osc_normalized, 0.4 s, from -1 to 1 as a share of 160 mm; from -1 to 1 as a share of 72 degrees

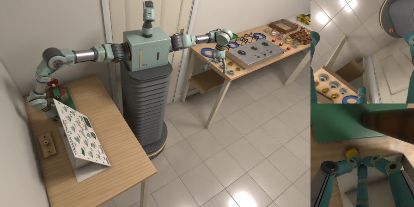R 145 -634 48, -7 36 -93, 39 87 30, 3, tips 0 -10 147, 8 5 146, -8 5 147. L 241 440 286, 1 0 -100, 0 -100 0, 142, tips 0 82 147, 71 -41 147, -71 -41 147. Base. Camera 1100 -465 1113, -60 32 -73, 40 91 7

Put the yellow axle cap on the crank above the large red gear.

[0.000, -0.001, -0.056, 0.000, 0.000, 0.000, 0.96, 0.000, 0.000, 0.000, 0.000, 0.000, 0.000, 0.000, 0.000, 0.000, 0.000, 0.000, 0.000, 0.000, 0.000, 0.000, -1.00, 0.000, 0.000, 0.000, 0.000, 0.000, 0.000, 0.000, 0.000, 0.000, 0.000, 0.000, 0.000]
